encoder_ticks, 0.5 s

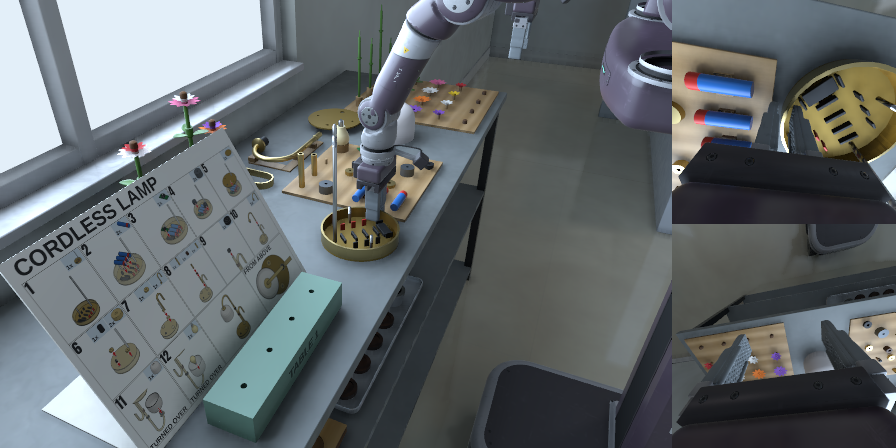R joints 39 26 28 103 0 23 -39, 339 -414 1054, 0 0 -100, 0 100 0, 94. L joints -10 81 17 56 -1 27 9, 512 109 822, -1 1 -100, 3 100 1, 18. Torso joints 882. Base. Camera 185 1018 1421, 35 -76 -55, -91 -42 0
2491,2345,2362,3222,2049,2312,1604,94,1933,2968,2245,2681,2042,2351,2151,18,882,0,0,2048

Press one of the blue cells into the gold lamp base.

2492,2345,2362,3222,2049,2312,1603,94,1924,2825,2277,2792,2040,2350,2162,58,882,0,0,2048
